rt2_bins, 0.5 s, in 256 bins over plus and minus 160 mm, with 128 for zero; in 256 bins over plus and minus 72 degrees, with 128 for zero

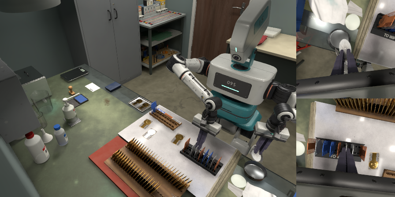R 470 22 102, 21 -3 -98, 0 -100 3, 1. L 322 262 124, 3 -9 -100, 43 -90 9, 10. Base. Camera 1140 313 942, -57 -55 -60, -68 73 -3

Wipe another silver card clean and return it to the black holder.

0 128 127 122 128 128 128 255 119 135 116 135 130 130 255 128 128 128
